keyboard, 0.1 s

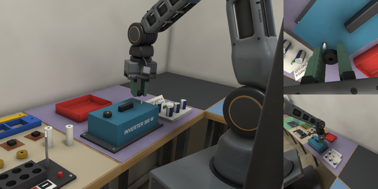R 8 260 811, 0 100 1, -94 0 -34, 23. Base. Camera 378, 2 32 95, 100 -7 0

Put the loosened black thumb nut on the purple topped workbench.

> a14 r3 s2 e11 x9
